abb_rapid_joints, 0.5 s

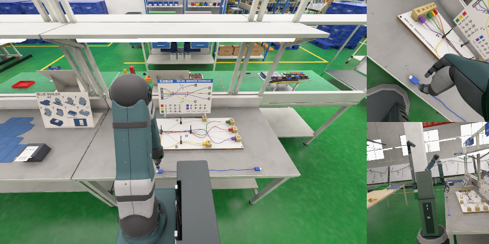R joints 90 32 145 -16 0, 78 -312 924, -1 30 -95, 1 -95 -30, 13, tips 15 27 124, 15 67 126, 7 43 74. Torso joints 756. Base. Head -92 46. Camera -60 92 1710, -2 -70 -72, -100 3 0
MoveAbsJ [89.6,31.6,145.3,-16.5,-0.2], vmax, fine, tool0;
g_MoveTo 13.4;
Set_thumb [15.5,26.6,124.1];
Set_index [15.2,66.7,125.8];
Set_middle [6.7,43.2,73.5];
Set_torso [756.1];
Set_base [0.0,0.0,0.0];
Set_head [-91.6,45.7];

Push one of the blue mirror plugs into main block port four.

MoveAbsJ [89.8,33.1,145.2,-18.3,-0.4], vmax, fine, tool0;
g_MoveTo 15.7;
Set_thumb [15.5,24.6,124.1];
Set_index [15.2,69.2,124.8];
Set_middle [6.6,43.2,73.7];
Set_base [6.3,0.0,-0.1];
Set_head [-91.5,45.7];
